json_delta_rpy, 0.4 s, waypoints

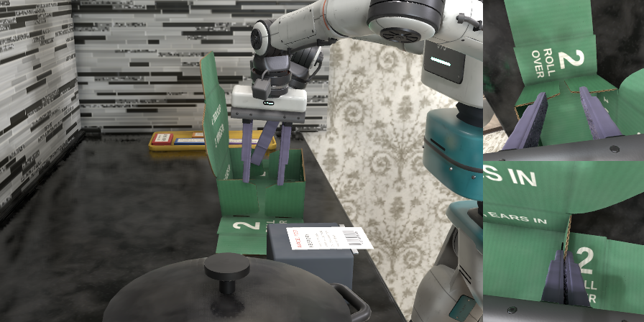R 478 -182 923, 38 -4 -92, -11 -99 0, 2. L 476 53 958, 5 -15 -99, 99 -9 6, 52. Base. Camera 538 1078 1291, -2 -96 -28, -100 2 0

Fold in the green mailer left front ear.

{"right": {"position": {"x": 0.6, "y": -0.4, "z": -7.5}, "rotation": {"roll": 0.2, "pitch": 2.3, "yaw": 0.5}, "grip": 0.14}, "left": {"position": {"x": 4.0, "y": 0.5, "z": -18.1}, "rotation": {"roll": 0.2, "pitch": -0.5, "yaw": -0.1}}}
